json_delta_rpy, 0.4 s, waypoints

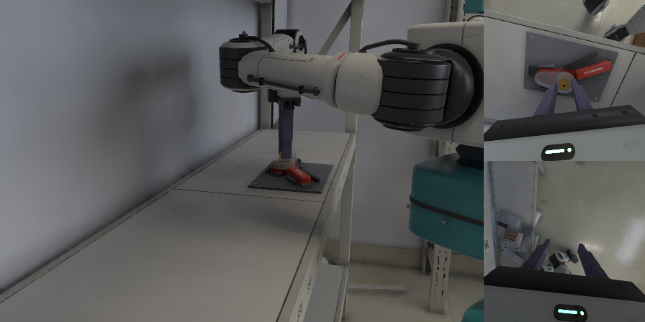R 344 -409 97, 0 0 -100, -75 -66 0, 71. L 532 52 61, 0 0 -100, -86 50 0, 36. Base. Camera -338 763 303, 81 -54 -23, -56 -83 0

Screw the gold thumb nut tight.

{"right": {"position": {"x": 0.0, "y": 0.0, "z": -0.1}}, "left": {"position": {"x": 0.2, "y": -0.3, "z": -0.3}, "rotation": {"roll": -0.1, "pitch": -0.1, "yaw": 36.7}}}
